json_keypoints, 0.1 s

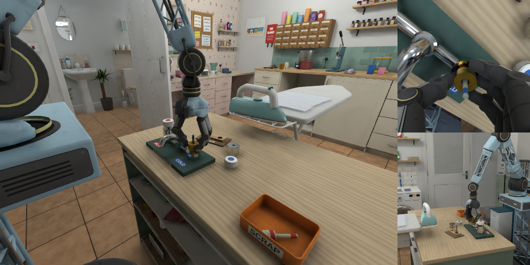R 503 23 80, 0 0 -100, 59 -81 0, 34, tips 0 -27 176, 30 17 176, 0 30 179, -30 19 176. Camera 130 -455 386, 59 70 -40, 76 -65 -1
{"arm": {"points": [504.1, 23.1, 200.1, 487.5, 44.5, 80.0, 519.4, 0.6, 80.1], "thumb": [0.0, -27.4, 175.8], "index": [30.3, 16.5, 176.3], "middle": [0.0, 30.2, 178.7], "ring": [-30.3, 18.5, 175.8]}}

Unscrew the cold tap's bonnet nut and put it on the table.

{"arm": {"points": [505.3, 20.9, 200.0, 487.5, 29.7, 80.0, 522.9, 12.5, 79.9], "thumb": [0.0, -12.8, 170.8], "index": [30.3, 16.0, 176.2], "middle": [0.0, 16.1, 174.6], "ring": [-30.3, 18.8, 175.5]}}
